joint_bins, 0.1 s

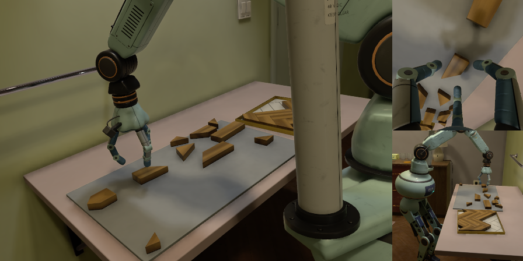R joints -38 44 88 -10 43 28, 421 339 82, 0 -4 -100, 96 28 -1, 69, tips 0 -43 146, 37 21 146, -36 21 147. Torso joints 268. Base. Camera -357 463 478, 86 -32 -40, -39 -92 -9

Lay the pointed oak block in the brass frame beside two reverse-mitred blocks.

120 133 121 128 129 135 123 128 128 128 128 128 128 128 128 128 128 128 128 128
